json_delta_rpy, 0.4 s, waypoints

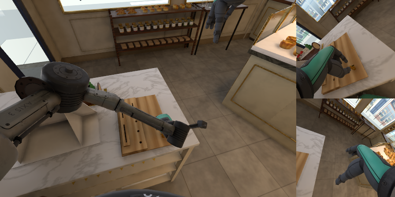R 588 -154 440, 0 0 -100, 100 0 0, 96, tips 15 -12 123, 21 106 124, 4 106 125, -13 107 122, -28 104 102. L 400 -27 70, 7 2 -100, -92 -39 -7, 7, tips 15 -31 124, 16 -62 125, 6 -44 74, -10 -40 66, -21 -39 60. Base. Camera 81 9 626, 67 8 -74, 12 -99 0

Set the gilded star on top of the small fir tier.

{"right": {"position": {"x": 0.0, "y": 0.1, "z": 0.4}}, "left": {"position": {"x": -1.4, "y": -0.8, "z": -30.8}, "rotation": {"roll": 0.3, "pitch": 0.0, "yaw": -0.1}, "thumb": {"thumb_x": 0.1, "thumb_y": 0.0, "thumb_z": 0.0}, "index": {"index_x": -0.1, "index_y": -0.2, "index_z": 0.0}, "middle": {"middle_x": -0.7, "middle_y": 0.0, "middle_z": -0.5}, "ring": {"ring_x": 0.0, "ring_y": 0.0, "ring_z": 0.1}, "little": {"little_x": 0.7, "little_y": 0.0, "little_z": -0.1}}, "base": {"forward": 0.1, "left": -0.1, "turn_left": 0.0}}
